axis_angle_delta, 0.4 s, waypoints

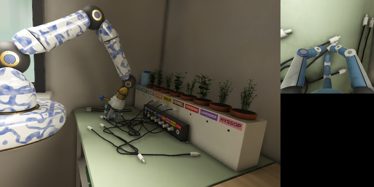R 455 186 18, -26 42 -87, 57 79 22, 18, tips 0 -17 146, 15 8 146, -15 9 146. Base. Camera 214 -676 321, 44 88 -17, 90 -43 8

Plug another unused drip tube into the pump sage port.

position: 0.0 0.0 -0.2; rotation: -0.35 0.06 -0.93 0.2; gripper: 1.1; thumb: 0.0 1.5 -0.2; index: 1.2 0.6 -0.1; middle: 1.3 -0.8 -0.3
base: 0.1 0.0 0.0
